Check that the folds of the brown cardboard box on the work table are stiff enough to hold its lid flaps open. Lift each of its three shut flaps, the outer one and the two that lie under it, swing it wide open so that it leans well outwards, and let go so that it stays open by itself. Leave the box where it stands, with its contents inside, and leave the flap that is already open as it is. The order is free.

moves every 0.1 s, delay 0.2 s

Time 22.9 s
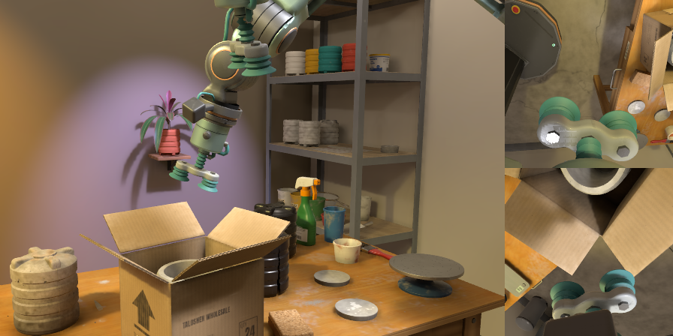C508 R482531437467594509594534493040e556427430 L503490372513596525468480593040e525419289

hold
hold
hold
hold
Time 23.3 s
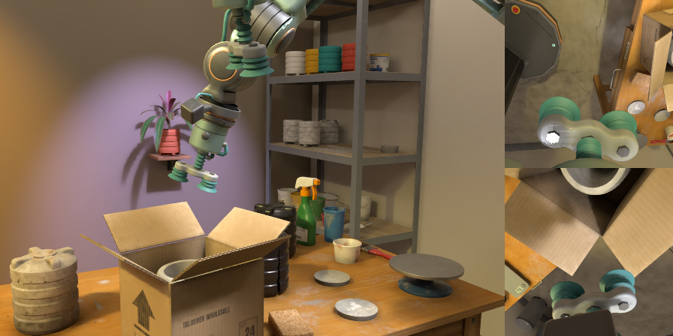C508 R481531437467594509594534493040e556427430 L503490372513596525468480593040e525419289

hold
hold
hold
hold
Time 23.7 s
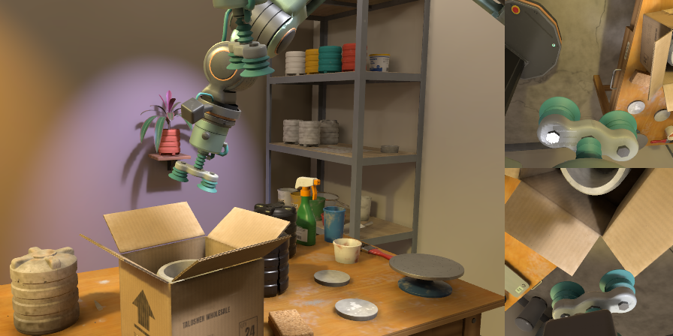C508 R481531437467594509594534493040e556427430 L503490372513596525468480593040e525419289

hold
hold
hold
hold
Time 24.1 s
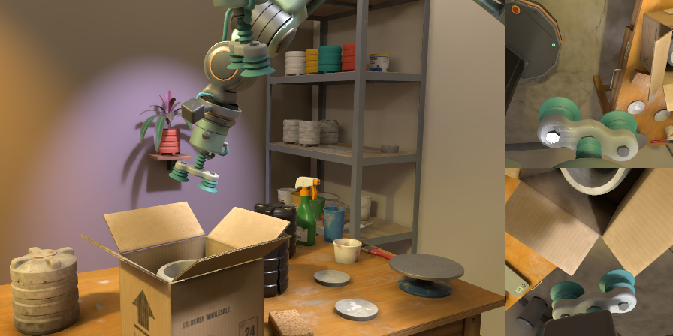C508 R481531437467594509594534493040e556427430 L503490372513596525468480593040e525419289

hold
hold
hold
hold
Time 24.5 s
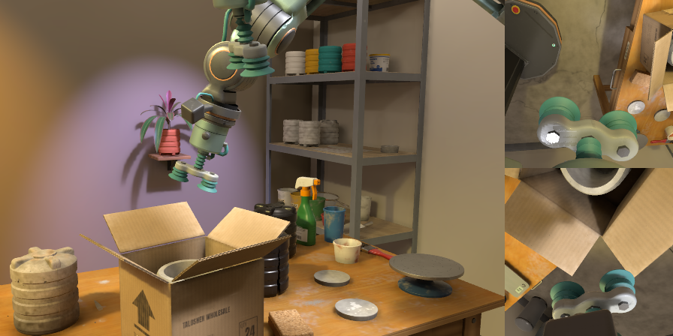C508 R481531437467594509594534493040e556427430 L503490372513596525468480593040e525419289

done
